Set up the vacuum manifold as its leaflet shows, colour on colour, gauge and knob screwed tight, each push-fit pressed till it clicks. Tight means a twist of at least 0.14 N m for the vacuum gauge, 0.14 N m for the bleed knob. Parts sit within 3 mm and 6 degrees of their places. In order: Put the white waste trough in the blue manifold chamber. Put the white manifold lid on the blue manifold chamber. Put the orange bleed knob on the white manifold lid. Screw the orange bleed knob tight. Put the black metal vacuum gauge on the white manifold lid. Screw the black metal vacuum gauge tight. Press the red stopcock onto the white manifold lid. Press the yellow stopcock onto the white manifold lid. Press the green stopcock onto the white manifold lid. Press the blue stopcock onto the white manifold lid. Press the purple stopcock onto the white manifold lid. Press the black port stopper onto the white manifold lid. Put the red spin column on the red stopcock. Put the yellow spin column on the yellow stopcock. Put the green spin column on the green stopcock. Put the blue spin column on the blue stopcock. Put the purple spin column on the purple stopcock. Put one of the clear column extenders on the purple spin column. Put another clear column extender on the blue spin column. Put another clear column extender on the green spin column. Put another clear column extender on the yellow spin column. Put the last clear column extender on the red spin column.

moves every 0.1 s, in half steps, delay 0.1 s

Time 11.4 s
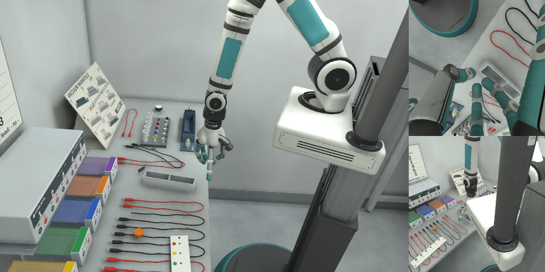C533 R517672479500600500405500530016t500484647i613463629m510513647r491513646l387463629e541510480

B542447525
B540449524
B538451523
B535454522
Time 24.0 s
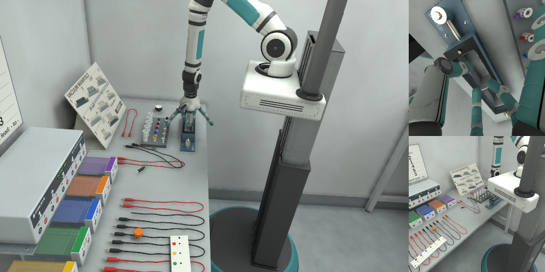C533 R498691572501600509484491598046t500468647i611464631m518525647r482525647l389464631e509528562

R504502411498480499500t500489500m507510500r493510500
R501502435498486499500t500489500m507510500r493510500
Rt500489500m507510500r493510500l496499496
R502500501t500489500m507510500r493510500l496499496
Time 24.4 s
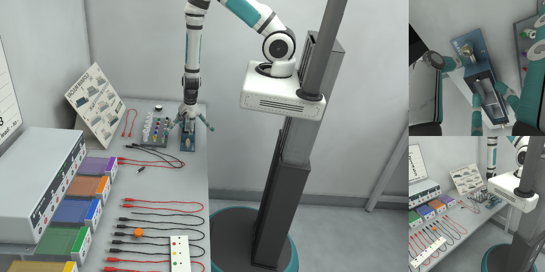C533 R498692559501600508474492596075t500454647i613464629m526537647r473537647l391465633e506528552

R503498505500500500500t500489500m507509500r493509500
Rt500493500l496499496
hold
Rl496499496
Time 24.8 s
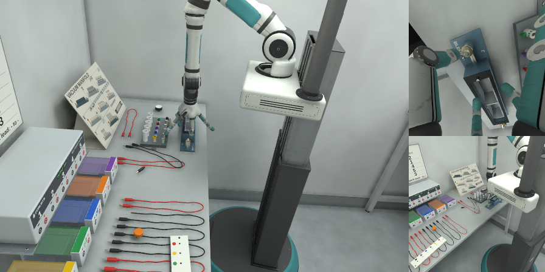C533 R498692559501600508474492596096t500444647i613464629m533545647r467545647l390464632e506528552

R502496501l496498496
R502484501
R502474501l497499497
R504468499498498501500l500500499
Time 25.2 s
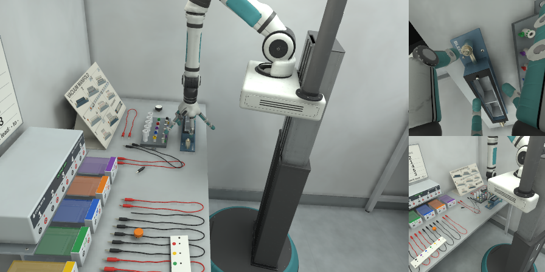C533 R498689559501600509474492596096t500444647i613464629m533545647r467545647l387463629e508525551

R505466497498496499500
R502466499l499500499
R504466495501496498500l498499498
R504460480498490499500l498499498
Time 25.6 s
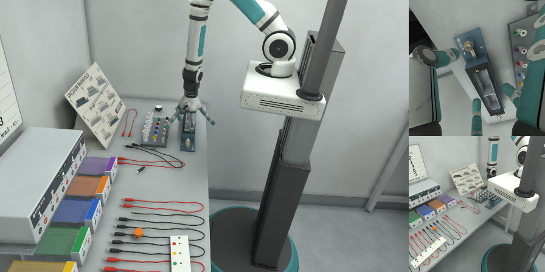C533 R498681558500600508471492595096t500444647i613464629m533545647r467545647l390464632e513518549

R502452465498486499500l496499496
R503448457498484499500
R505456428498480499500
R504466397496474499500
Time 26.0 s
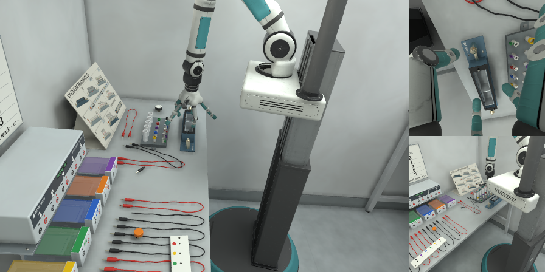C533 R498671547499600507460493591096t500444647i613464629m533545647r467545647l390464632e521509540

R505480378496470499500
R505492374498470499500
R505500374498470499500
R505502374496470499500
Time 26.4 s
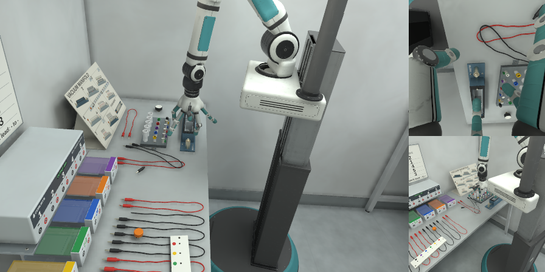C533 R498668520498600506440494580096t500444647i613464629m533545647r467545647l390464631e524506521

R507504375496470499500
R507504375496470499500
R505502374496470499500
R503502373496472499500
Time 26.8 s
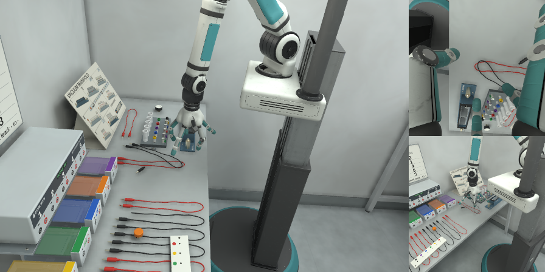C533 R499668492498600504423496564096t500444647i613464629m533545647r467545647l390464631e528509505

R503502373496472499500
R503502373496470499500
R503502373496470499500
R503502373497470497500
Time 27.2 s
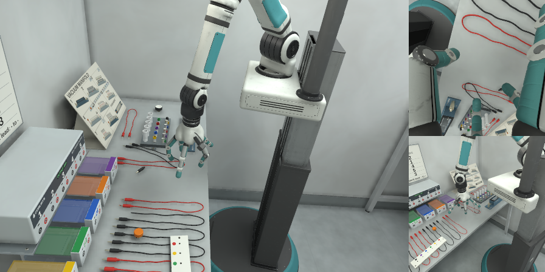C533 R500669464498600502411497545096t500444647i613464629m533545647r467545647l390464631e532513491

R503500373497470497500
R502500375496472499500
R502500375496472499500
R502500375497470497500
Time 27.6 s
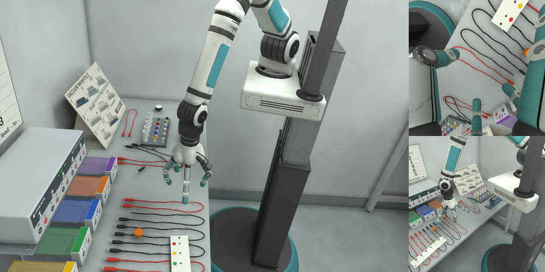C533 R500669435499600501403499525096t500444647i613464629m533545647r467545647l389464631e535521479

R502500375498470499500
R502500375498470499500
R505500380498472499500
R503500388498474501500
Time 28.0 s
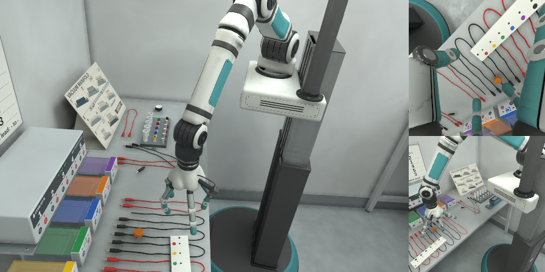C533 R501670407500600501400500502096t500444647i613464629m533545647r467545647l389464631e537533467

R501498406498478501500
R502498425498482499500
R502498446498490499500
R502500465499496502500
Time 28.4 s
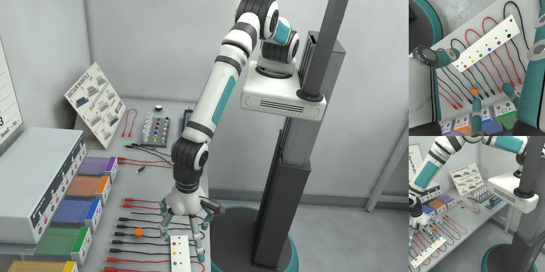C533 R501670390500600500401500489096t500444647i613464629m533545647r467545647l389464631e539543460

R501498482
R501498496498500499500
hold
hold
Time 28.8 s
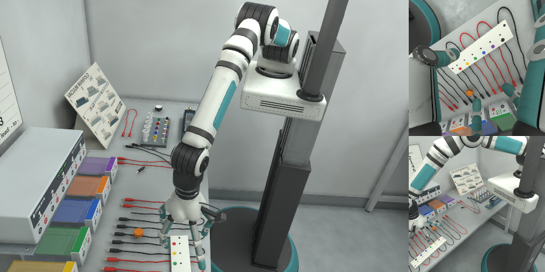C533 R501670387500600500401500488096t500444647i613464629m533545647r467545647l389464631e539545460

hold
R502504501
R502514501e501524496
R501528502e501536498
R501540504e501546498
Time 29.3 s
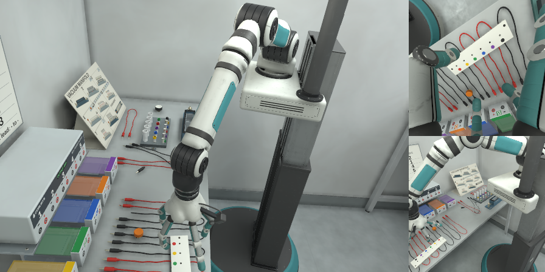C533 R501673387500600500401500488096t500444647i613464629m533545647r467545647l389464631e539549459

R501548502e499552496
R501544502e499550496
R502536501e501546496
R501536502e501546498
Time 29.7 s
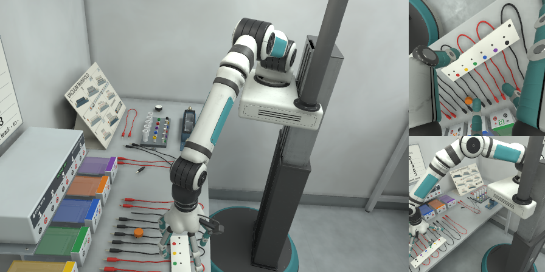C533 R501683387500600500401500488096t500444647i613464629m533545647r467545647l389464631e539558459

R503540503e501548498
R501540502e501548498
R501540502e501550498
R501540502e501550498
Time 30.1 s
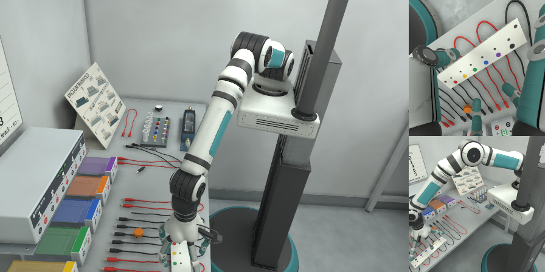C533 R501692387500600500401500488096t500444647i613464629m533545647r467545647l389464631e539568459

R501542502e501550498
R501542502e501550498
R501538502e501548498
R502528501e502542501
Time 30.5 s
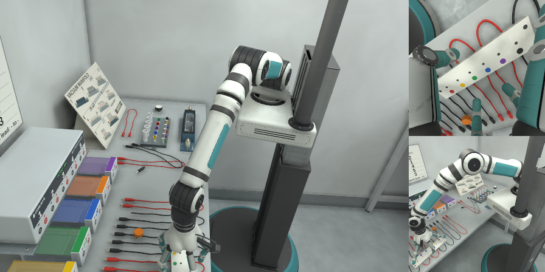C533 R501702387500600500401500488096t500444647i613464629m533545647r467545647l389464631e539577459

R502514501
hold
hold
hold
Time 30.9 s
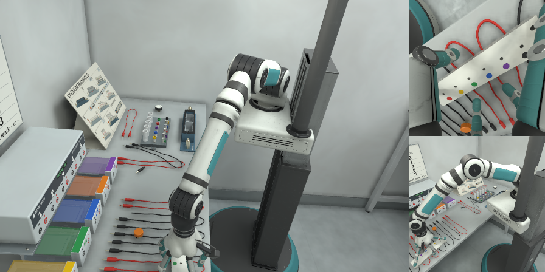C533 R501705387500600500401500488096t500444647i613464629m533545647r467545647l389464631e539580460

hold
hold
R499512502t500503500m498498500r502498500l498499498
R497526503t500507500m496495500r504495500
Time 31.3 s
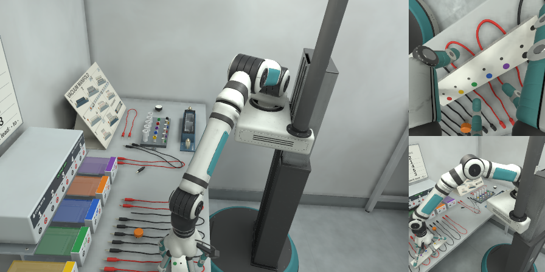C533 R501706387500600500401500488096t500444647i613464629m533545647r467545647l389464631e539581459

R497528503t500510500m494492500r506492500
R499522502t500511500m493491500r507491500
Rt500511500m493490500r507490500
R501502502t500511500m493490500r507490500
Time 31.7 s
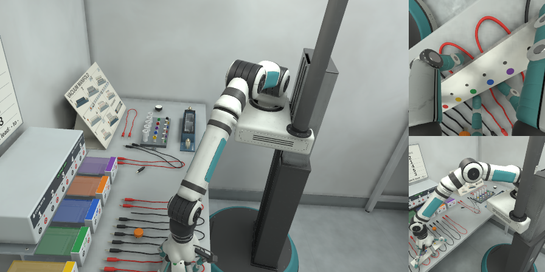C533 R500710387500600500401500488072t500457647i613464629m526536647r473536647l389464631e538584458

Rt500511500m493490500r507490500
Rt500500499m493490500r507490500
Rt500505498m497496498r502497498
Rt500514495i496501503m494492496r506492496l501500500
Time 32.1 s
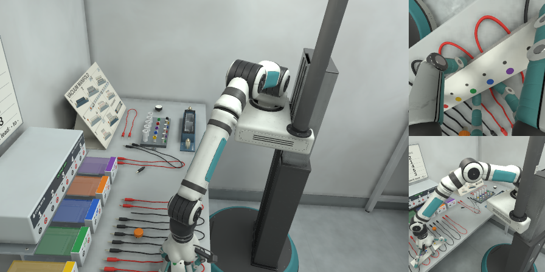C533 R500710387500600499401499488061t500459647i613464629m522530648r478530648l389464631e538584458

R503502503t500523491i494502505m492489493r508489494l504501503
R503498503t500523491i494502505m491486494r509487494l506502505
R501488504i494502505m491484494r509485494l505502504
R502476509500502500500i494502505m492484494r508484494l505502504
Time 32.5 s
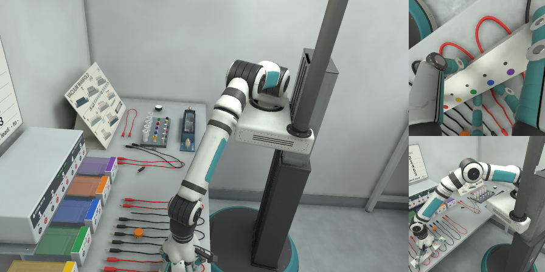C533 R500710387500600500401500488059t500463646i607465634m521531646r479531646l395466636e538584458

R501468530500512500500i494502505r507484494
R500468554500522500500
R498474581500536500500
R501482601500546500500i494502505m493483494r506483494l504501503
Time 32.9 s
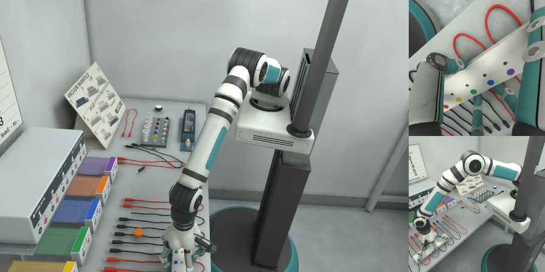C533 R500704398500600500400500505059t500463646i606466635m521531646r479531646l397466637e538572464

R501486613500552500500
R501486621500556500500
R500486623502556501500
R502486624502556499500
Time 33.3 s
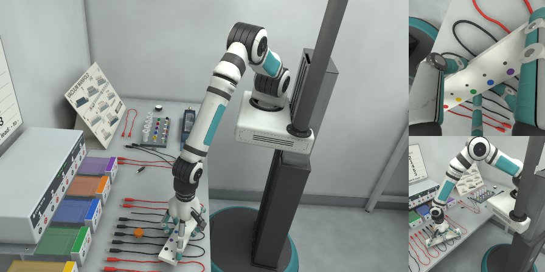C533 R500702421500600499408500540059t500462647i605466636m521531646r479531646l396466637e537561472

R502488626501558498500
R500488625500558500500m494483494r505483494
R500488623502556501500
R502488624502556501500
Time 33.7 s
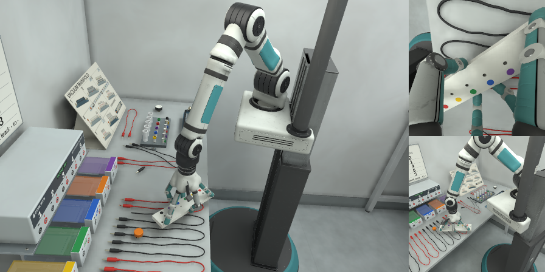C533 R500700451500600499439500579059t500462647i605466636m521530646r479530646l396465637e534548488

R502488626502556501500
R502486626502556501500
R500486623500556500500m495482494r505483494
R500488623500556500500
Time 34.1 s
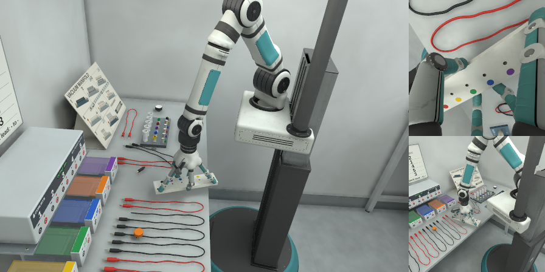C533 R500697479500600499478501598059t500462647i605466636m521530646r479530646l396465637e533541502

R500488623502558499500
R500488623502558499500
R502488626502556501500
R502488626502556501500
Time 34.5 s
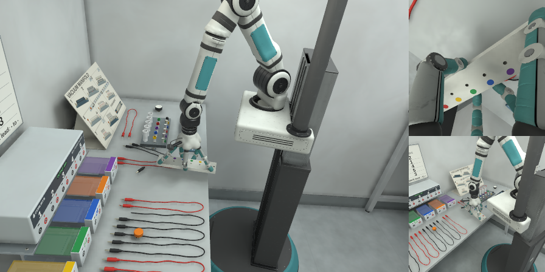C533 R500695506500600499522501598059t500462647i605465636m521530646r479530646l396465637e532537518

R500488623502556501500m496482494r504482494
R500488623502556501500
R500486625502556501500
R499486627502558501500
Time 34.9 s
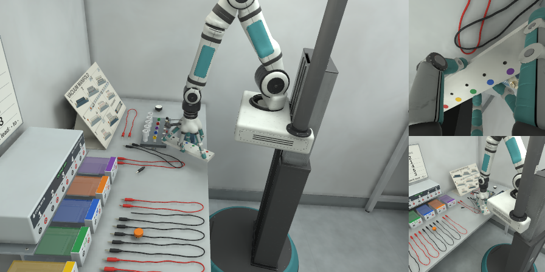C533 R500693533500600499561501579059t500462647i605465636m522530646r479530646l396465637e534534534

R499488627502558501500
R500488625502556499500
R500488625502556499500m496482494r503482494
R498488625502556501500
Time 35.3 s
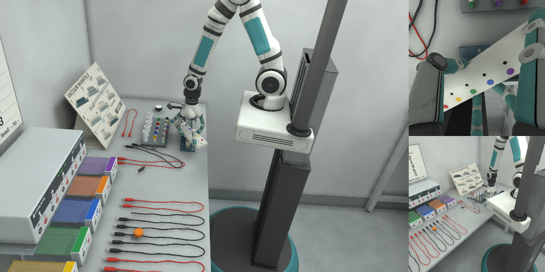C533 R500691560500600499589500545059t500462647i605465636m522530646r479530646l396465637e537534548

R500488619502552501500
R500490611502548501500
R499496592502540499500
R499500573501532498500
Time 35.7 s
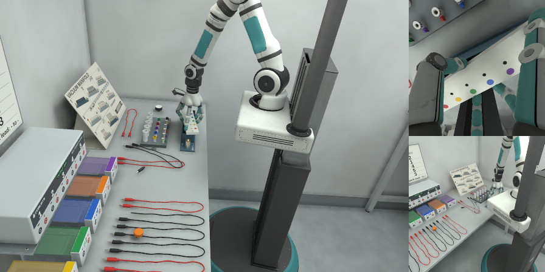C533 R500689584500600500600500509059t500462647i605465636m521530646r478530646l397465637e538536559

R498506548502518501500m497482494r502482494
R499512525502506501500
R499508510
hold
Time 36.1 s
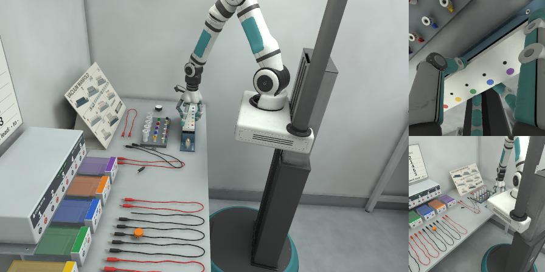C533 R499692591500600500600500501059t500462647i605465636m522530646r478530646l397465637e537538563

hold
hold
Rm498482494r501482494
hold
R501496498
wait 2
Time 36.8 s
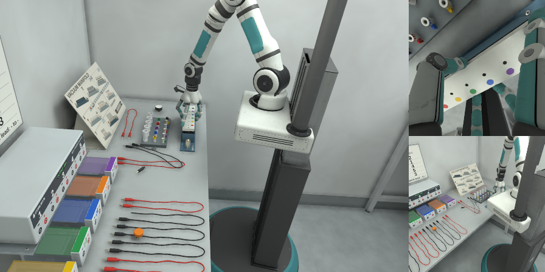C533 R499691591500600500600500501059t500462647i605465636m522530646r478530646l397465637e537538563

hold
R504500499499500502500
R506500500499500504500
R508500500499500504500
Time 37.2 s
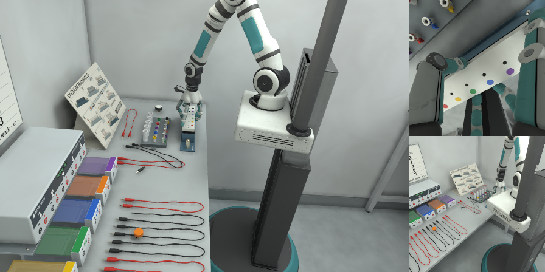C533 R500692591499600500600501501059t500462647i605465636m522530646r478530646l397465637e537538563

R504500499m499482494
R502502501
R500504500
R502506501
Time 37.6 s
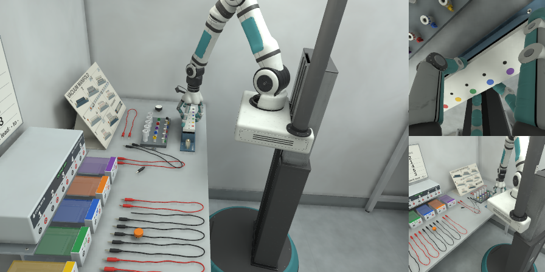C533 R500693591498600499600502501059t500462647i605465636m522530646r478530646l397465637e537539564

R502506499
R502508499m500482495r500482495
R502508499
R502506499
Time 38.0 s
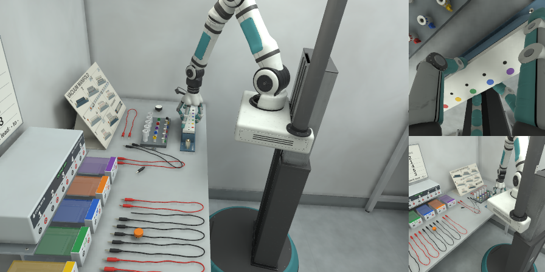C533 R500695591498600500600502501059t500462647i605465636m522530646r478530646l397465637e536540565

hold
R502498499
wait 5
Rt500512496i498501502m498492498r502492498l501501501
R502496499t500501500i501500500m500499500r500499500l499500500
Rt500499500m501500500r499500500
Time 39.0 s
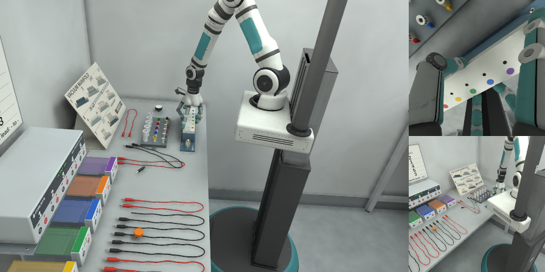C533 R500695591498600499600502501060t500461647i605465636m522530647r479530647l397465637e536540565

R502496499m501500500r499500500
R500492500t500500499i501500499m501500500r499500500
R500488500t500500499i498500501m501501500r498501500
R502478501t500496499i500500501m503504499r496504499
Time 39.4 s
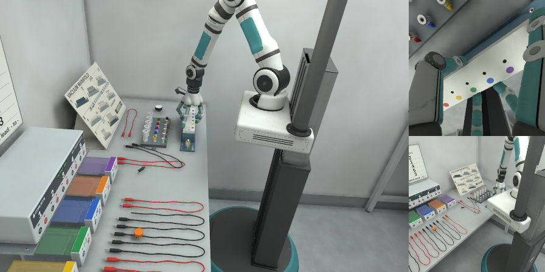C533 R500694591498600499600502501063t500459647i605465635m523532647r478532647l397465638e536539564

R501468496500496500500t500492499i503499498m506508499r493508499l495499496
R498466480500478500500t500493500i506499495r495507500l492498494
R494470458500458500500i506499495m503505500
R488476436500440500500t500499500l494499494
